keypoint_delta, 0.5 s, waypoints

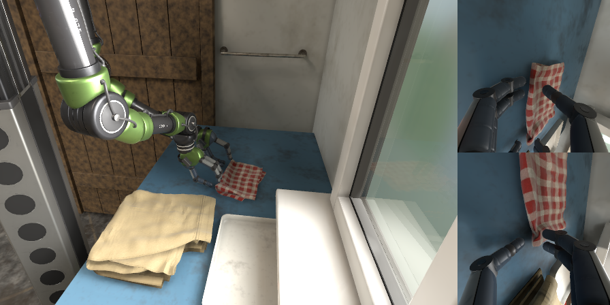R -46 562 813, 67 72 -18, 69 -70 -19, 28, tips 0 -23 145, 12 22 146, -12 22 147. L -6 562 959, 67 72 -18, 69 -70 -19, 27, tips 0 23 146, 12 -21 147, -12 -21 147. Base. Camera 597, 1 48 88, 100 -2 0

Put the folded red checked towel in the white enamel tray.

R493452502497502500503496499t500499500i500501500m500500500 L493452502503496499497502501t500500500i500500500m500500500 B500500500
